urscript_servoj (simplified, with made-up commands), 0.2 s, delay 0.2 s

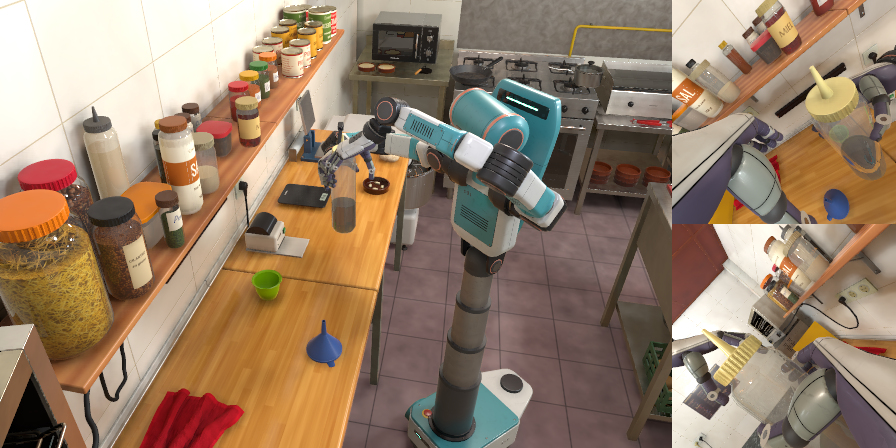R joints -13 73 28 125 141 -33 38, 404 -221 536, -4 100 1, 100 4 1, 65, tips 15 7 123, 21 90 123, 3 85 123, -13 87 119, -28 96 101. L joints 132 13 -93 90 -74 68 -138, 442 -131 586, 0 0 -100, -78 63 0, 93, tips 15 10 122, 21 -103 119, 4 -105 123, -13 -106 119, -28 -101 98. Torso joints 601. Camera 1205 976 1347, -45 -69 -57, -84 55 0
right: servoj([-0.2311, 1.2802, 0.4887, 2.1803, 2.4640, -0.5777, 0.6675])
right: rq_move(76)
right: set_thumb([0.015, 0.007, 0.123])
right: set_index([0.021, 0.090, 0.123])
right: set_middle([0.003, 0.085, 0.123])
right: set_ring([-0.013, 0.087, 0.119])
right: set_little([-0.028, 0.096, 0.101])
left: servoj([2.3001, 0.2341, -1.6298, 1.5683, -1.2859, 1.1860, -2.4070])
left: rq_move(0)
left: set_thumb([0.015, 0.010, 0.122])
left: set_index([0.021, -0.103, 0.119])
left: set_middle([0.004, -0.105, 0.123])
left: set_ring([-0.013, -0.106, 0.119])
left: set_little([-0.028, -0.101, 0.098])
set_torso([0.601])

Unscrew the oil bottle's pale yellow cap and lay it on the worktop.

right: servoj([0.0428, 1.0533, 0.1043, 2.0111, 2.4683, -0.9271, 0.4068])
right: rq_move(117)
right: set_thumb([0.017, 0.041, 0.115])
right: set_index([0.020, 0.071, 0.124])
right: set_middle([0.004, 0.074, 0.122])
right: set_ring([-0.012, 0.082, 0.119])
right: set_little([-0.028, 0.094, 0.103])
left: servoj([2.1873, 0.2340, -1.6513, 1.6387, -1.3495, 1.0630, -2.4864])
